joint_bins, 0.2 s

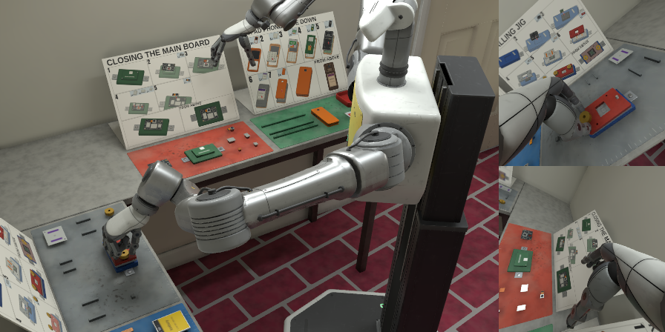R joints 9 135 -31 134 76 -19 57, 482 -474 241, 0 0 -100, 100 0 0, 104, tips 9 -10 133, 25 112 135, 7 113 135, -11 113 131. L joints 79 57 -99 111 44 -74 117, 680 235 49, 0 -2 -100, -86 -51 1, 12, tips 15 -30 134, 17 -71 135, 7 -47 71, -11 -45 63. Torso joints 668. Base. Camera 278 1295 1096, 7 -81 -58, -100 -9 1

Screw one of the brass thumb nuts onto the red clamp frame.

129 127 127 128 126 128 129 255 128 128 128 128 128 128 128 128 128 128 128 128 130 106 138 106 170 81 187 33 128 129 128 128 127 128 128 128 132 128 128 132 129 128 128 128
